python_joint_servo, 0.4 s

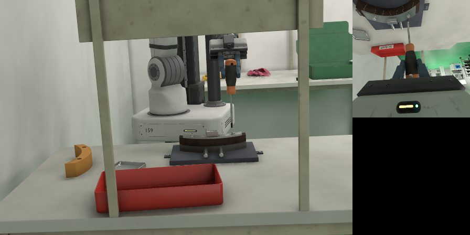R joints -58 -3 136 -77 31 107, 386 308 1090, 71 19 -67, -26 97 0, 33. Torso joints 498. Camera 1737 568 1255, -93 -30 -21, -29 95 -6
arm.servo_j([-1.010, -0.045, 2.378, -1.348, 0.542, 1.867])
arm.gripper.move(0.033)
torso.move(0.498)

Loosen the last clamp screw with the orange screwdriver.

arm.servo_j([-1.034, 0.002, 2.257, -1.078, 0.830, 1.979])
arm.gripper.move(0.000)
